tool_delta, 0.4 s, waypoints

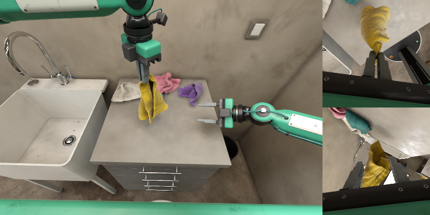R 169 452 368, -87 37 33, -5 61 -79, 54. L -55 261 354, -1 100 0, 67 0 -74, 6. Base. Camera 1456, 0 75 66, 100 0 0

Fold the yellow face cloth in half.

R458506511500498530503 L498498497499500468499 B500500500
